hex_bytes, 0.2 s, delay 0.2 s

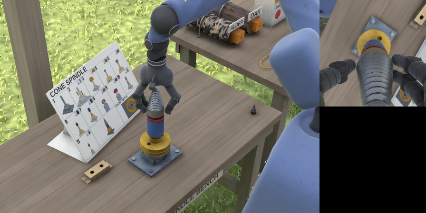R -4 1054 1314, 0 100 1, -97 0 25, 59, tips 0 -41 176, 15 41 178, -15 40 178. Base. Camera 1297, 0 62 78, 100 -1 0

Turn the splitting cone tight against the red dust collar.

7F880C7FD7F68213D79B8800800800800800800800800800800800800
